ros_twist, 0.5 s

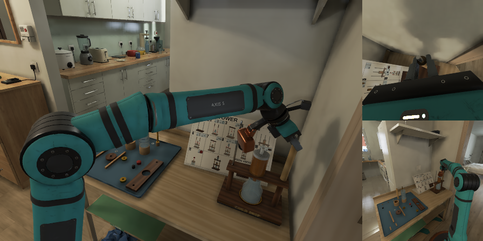R 349 -739 323, 0 -66 -75, -100 0 0, 20. Base. Camera -217 -338 676, 90 -1 -44, 1 -100 4

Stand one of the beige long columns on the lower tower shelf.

twist: {linear: {x: 0.001, y: 0.001, z: -0.001}, angular: {x: 0.00, y: 0.00, z: 0.00}}
gripper: {position: 0.035}
cmd_vel: {linear: {x: 0.000, y: 0.000}, angular: {z: 0.000}}
